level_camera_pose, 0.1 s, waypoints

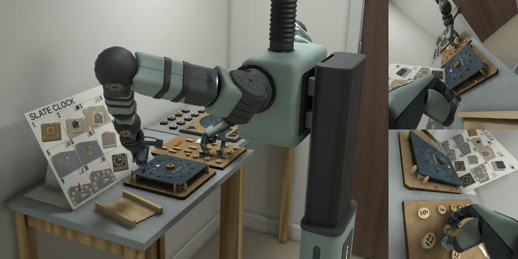R 69 715 1762, 1 100 -1, -100 1 -3, 30, tips 12 18 104, 20 60 105, 5 61 105, -8 34 55. L -147 643 1442, -1 100 0, -14 0 -99, 0, tips 18 -37 67, 14 -41 105, 5 -36 62, -8 -34 55. Base. Camera 741, 0 34 94, 100 0 0
R517679690501600499400501497030t500500500i500500500m500500500r500500500 L463661611499600500486500401000t500500500i500500500m500500500r500500500 B500500500

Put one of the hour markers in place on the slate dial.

R517680691501600499400501497030 L463661610499600500486500401000i500500501r500501501 B501500500
